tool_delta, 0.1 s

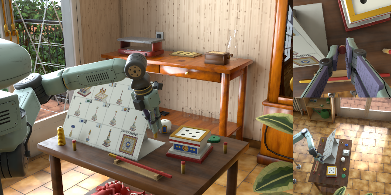R 19 469 1188, 23 94 25, 73 0 -69, 12. Base. Camera 606, -1 29 96, 100 2 0

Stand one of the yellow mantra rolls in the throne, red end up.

R543528509499500503488 B500500500
